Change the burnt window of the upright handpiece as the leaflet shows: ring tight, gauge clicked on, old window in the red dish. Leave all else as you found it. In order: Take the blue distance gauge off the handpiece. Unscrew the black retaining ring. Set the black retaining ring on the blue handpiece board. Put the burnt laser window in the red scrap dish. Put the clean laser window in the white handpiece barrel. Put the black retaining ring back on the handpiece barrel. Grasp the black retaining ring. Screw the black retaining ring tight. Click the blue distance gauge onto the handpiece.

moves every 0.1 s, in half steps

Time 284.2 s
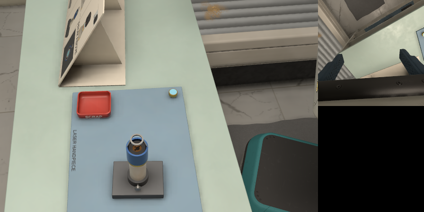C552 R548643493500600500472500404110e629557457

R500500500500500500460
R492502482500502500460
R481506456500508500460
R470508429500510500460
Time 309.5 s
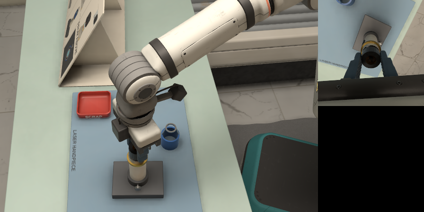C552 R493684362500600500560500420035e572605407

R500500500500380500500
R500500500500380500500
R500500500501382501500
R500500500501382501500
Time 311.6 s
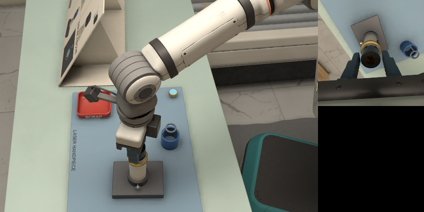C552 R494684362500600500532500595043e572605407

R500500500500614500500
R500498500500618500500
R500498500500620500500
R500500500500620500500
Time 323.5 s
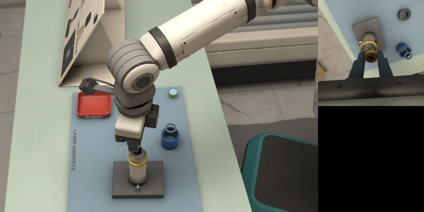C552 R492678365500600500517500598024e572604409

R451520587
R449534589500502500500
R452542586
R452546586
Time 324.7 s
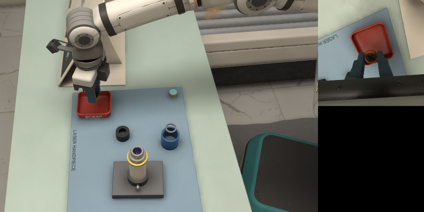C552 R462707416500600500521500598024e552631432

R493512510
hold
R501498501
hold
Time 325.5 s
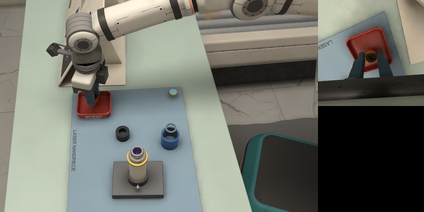C552 R462711417500600500521500598024e551634433

R501528499
R500522500
R500514500500500500511
hold
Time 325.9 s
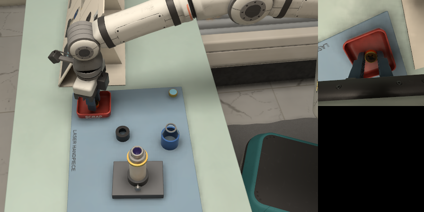C552 R461716417500600500521500598024e551637433

hold
hold
R500500500
hold
hold
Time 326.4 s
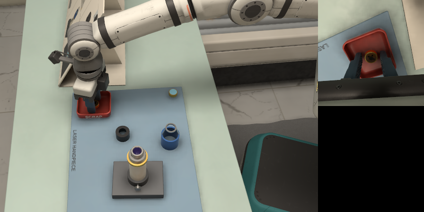C552 R461716417500600500521500598035e551637433

R500468500
R501436501500502500510
R507408501
R514398502
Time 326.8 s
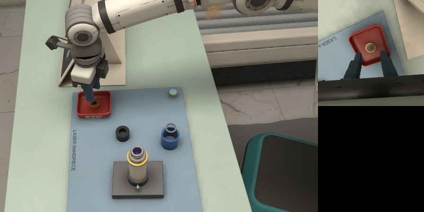C552 R462702417500600500522500597040e552630433

R523390505
R531392507
R546400512
R560410514
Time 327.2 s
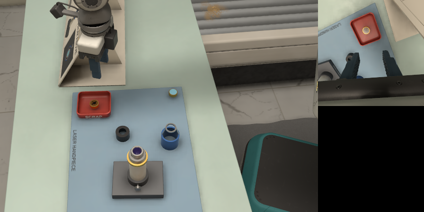C552 R470680419500600500522500597045e559610434

R576424517
R587440520
R599468522
R603498523
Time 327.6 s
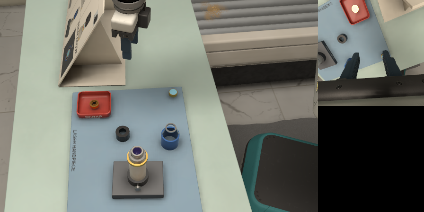C552 R490670424499600500522500597045e576587437

R599530522
R590554520499502499500
R576576517
R560588514
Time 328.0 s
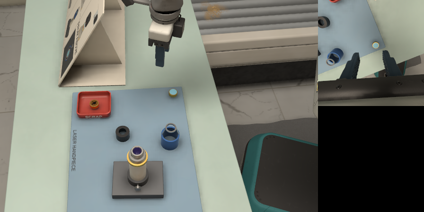C552 R508683428500600499523501597045e586576440

R546598509501500499500
R534602507
R523598505
R513586504
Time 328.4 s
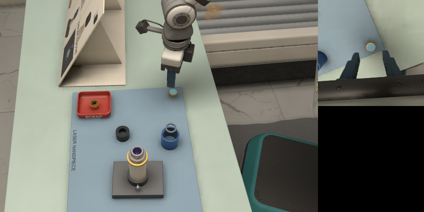C552 R515704429500600500523500597045e581581439

R504564501
R503542500
R503518500
hold
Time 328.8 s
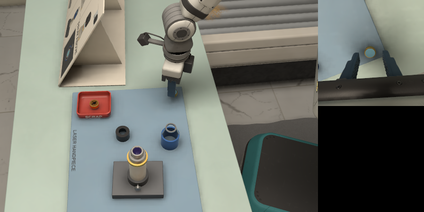C552 R515712429500600500523500597045e577585439

R500500500
hold
R500502500500502500491
R500510497
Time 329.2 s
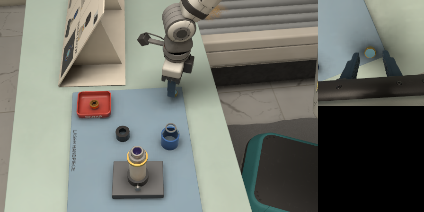C552 R515713429500600500524500597040e577585439

R501522496
R500524497
R500518500
R500508500
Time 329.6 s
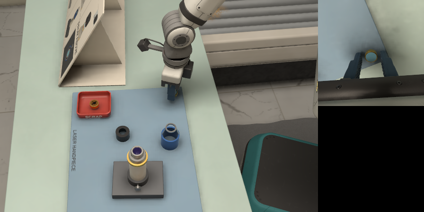C552 R515717429500600500524500597036e574588438

hold
hold
R500500500500500500465
hold
hold
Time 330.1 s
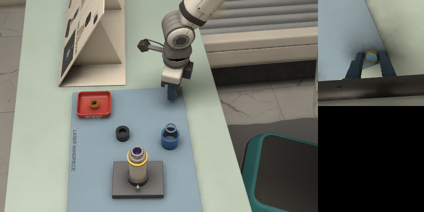C552 R515717429500600500524500597027e574588438

hold
hold
hold
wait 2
R500476492
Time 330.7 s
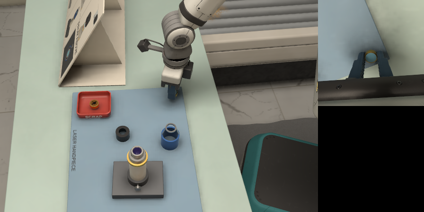C552 R515717429500600500524500597024e574588438

R495450479
R485436457
R478436437
R474440425
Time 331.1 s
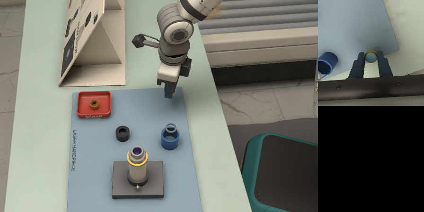C552 R512704418500600500524500597024e579584435

R473442419
R472448418
R472452415
R470454414
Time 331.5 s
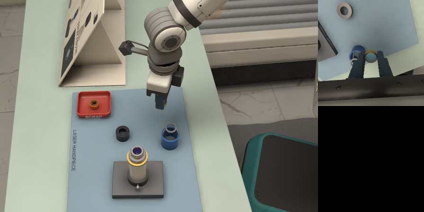C552 R506692400500600500524500597024e580585427

R470454414
R472458412
R472460412
R470462411
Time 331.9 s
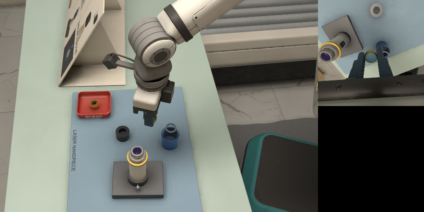C552 R500683381500600500524500597024e578590418

R469466412
R473474419
R478482432
R485494451
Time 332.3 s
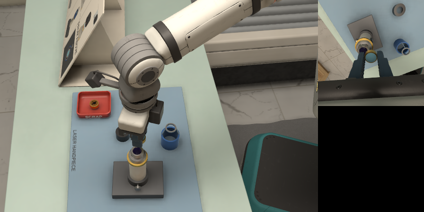C552 R494678365500600500524500597024e574600409

R490506469
R495506488
hold
hold
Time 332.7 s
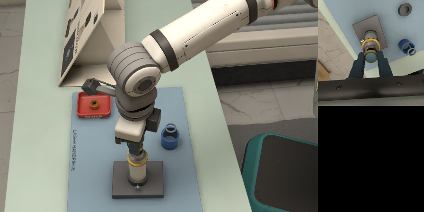C552 R494679362500600500524500597024e573604407

hold
R500508500
R500516500
R500518500
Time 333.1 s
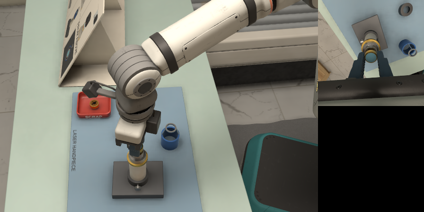C552 R494681362500600500524500597024e572604407

R500514500
R500510500
R500508500
hold
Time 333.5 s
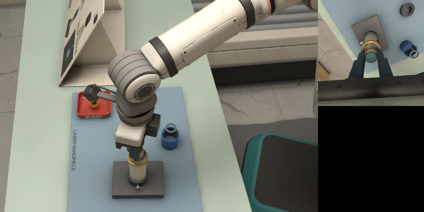C552 R493683362500600500524500597024e572605407

hold
R501502501500500500512
hold
hold
R500502500
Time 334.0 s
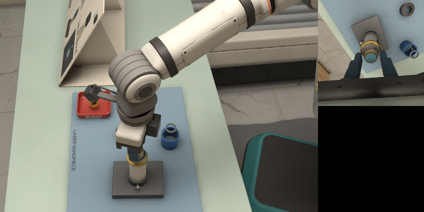C552 R493683362500600500524500597036e572605407

hold
hold
R500496500
R499474501
R496454510500500500519
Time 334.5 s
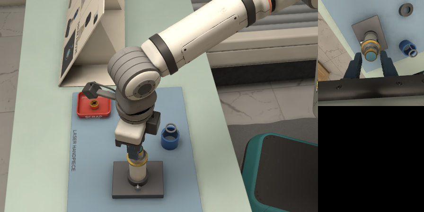C552 R493680362500600500524500597036e572604407

R487460542
R477484573
R470516586
R472540582
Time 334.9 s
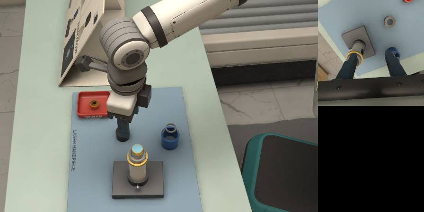C552 R488679377500600500524500597055e571601414

R475560572
R478570566
R482580556
R487586542
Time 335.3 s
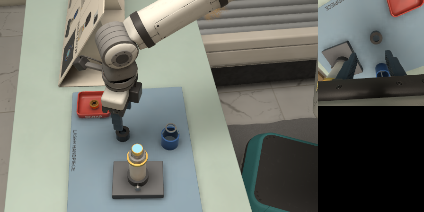C552 R483695391501600500524500597055e566605420

R491582527
R495570517
R499552510
R500534503
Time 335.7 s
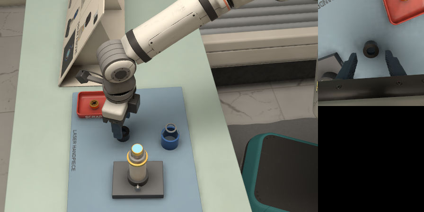C552 R482709394500600500524500597055e562611421

R500516500
hold
hold
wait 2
R500518500500500500492
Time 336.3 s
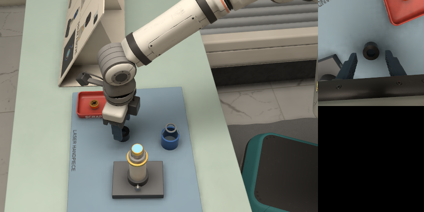C552 R482710394500600500524500597055e562613421

R501536499
R501538499
R500528500
R501512501
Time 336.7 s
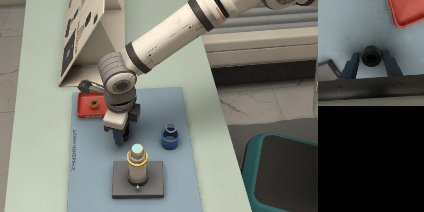C552 R482717394500600500524500597047e560616420

hold
R500500500
R500500500500500500460
R500500500500500500460
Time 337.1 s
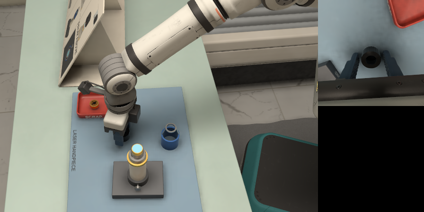C552 R482718394500600500524500597043e560616420

R500500500500500500460
R500500500500500500461
hold
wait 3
R501474499
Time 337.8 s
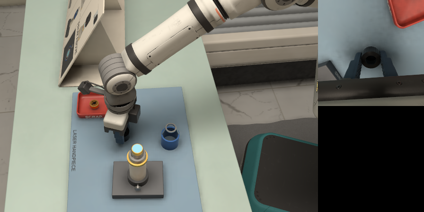C552 R482718394500600500524500597035e560617420

R501444499
R504416493500498500500
R505406486
R507402474
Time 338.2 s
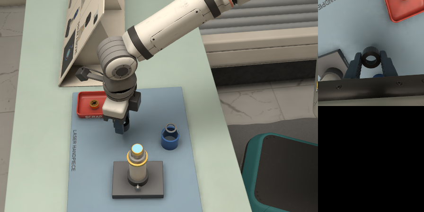C552 R483702392500600500523500597035e564609420

R511406464
R517414451
R521424441
R525436428500498500500
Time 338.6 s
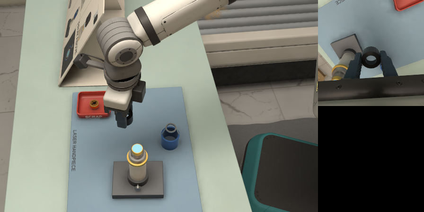C552 R486683382500600500523500597035e569602417

R527450419
R526468421
R525486431
R517502451
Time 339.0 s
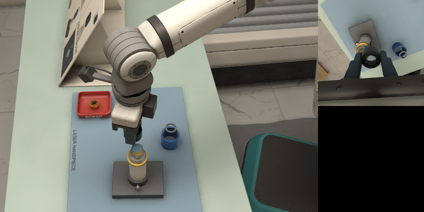C552 R492676366500600500522500597035e573602409

R510508471
R505508486
hold
hold
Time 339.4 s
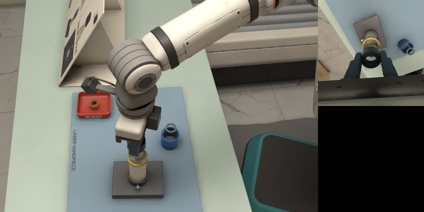C552 R494677362500600500522500597035e573603407

hold
R499512501
R500522500
R500528500
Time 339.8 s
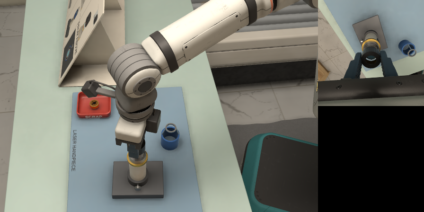C552 R493680362500600500522500597035e572604407

R500524500
R500520500
R500514500
hold
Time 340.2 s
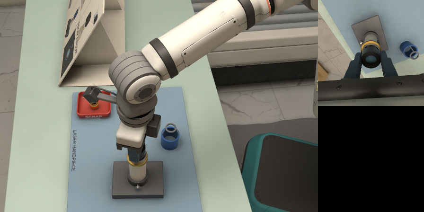C552 R493684362500600500522500597035e572605407

R500504500500498500500
hold
hold
R500504500500550500500
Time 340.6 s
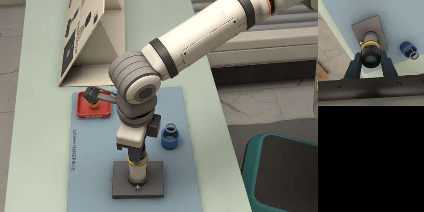C552 R493684362500600500526500597035e572605407

R500504500500598500500
R500504500500616500500
R500504500500618500500
R500504500500620500500
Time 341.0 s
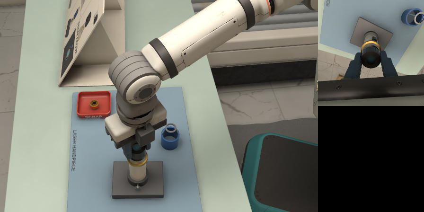C552 R493684362500600500590500544035e572605407

R500504500500620500500
R500504500500620500500
R501504499500620500500
R501504499500620500500
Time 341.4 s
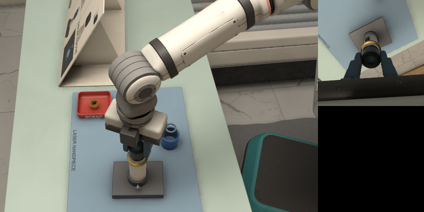C552 R493684362500600500590500457035e572605407

R501504499500620500500
R501504499500618500500
R501504499500618500500
R501504499500620500500
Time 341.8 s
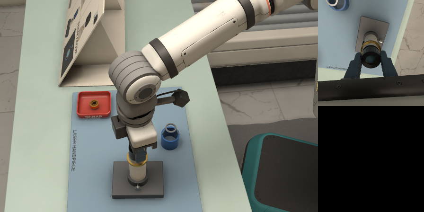C552 R493684362500600500525500403035e572605407

R501504499500620500500
R501504499500620500500
R501504499500620500500
R500504497500618500500
